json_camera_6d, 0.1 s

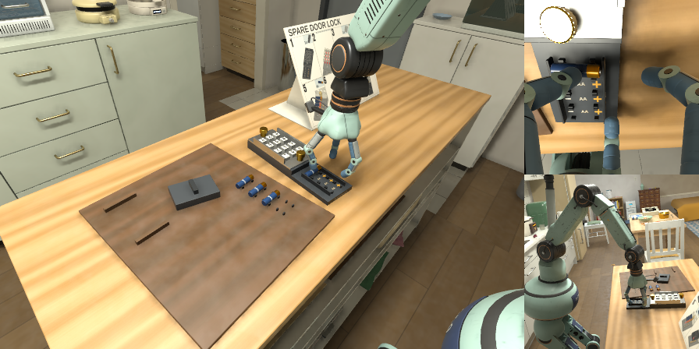R 166 -27 718, -4 77 63, 98 -9 17, 67, tips 0 -42 147, 36 21 146, -36 21 147. Base. Camera 467, 4 -77 -63
{"arm": {"position": [0.166, -0.027, 0.718], "rotation": [-0.187, -0.627, 0.756, 0.981, -0.087, 0.171], "gripper": 0.067, "thumb": [0.000, -0.042, 0.147], "index": [0.036, 0.021, 0.146], "middle": [-0.036, 0.021, 0.147]}, "base": [0.000, 0.000, 0.000]}

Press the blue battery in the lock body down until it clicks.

{"arm": {"position": [0.166, -0.023, 0.722], "rotation": [-0.188, -0.627, 0.756, 0.982, -0.091, 0.168], "gripper": 0.067, "thumb": [0.000, -0.041, 0.147], "index": [0.036, 0.021, 0.147], "middle": [-0.036, 0.021, 0.147]}, "base": [0.000, 0.000, 0.000]}
